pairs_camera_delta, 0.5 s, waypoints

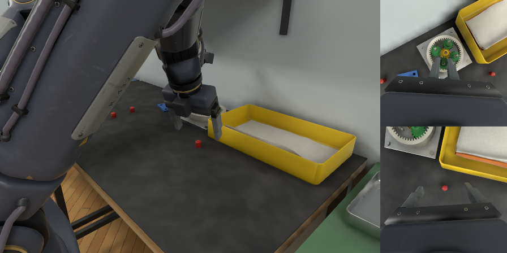R 18 5 654, 19 71 68, 86 21 -46, 98. L 16 -106 805, 51 76 41, 14 40 -91, 16. Base. Camera 1144, -1 -91 -41

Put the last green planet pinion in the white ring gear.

L: position x=+0 y=+11 z=+5 grip=-16
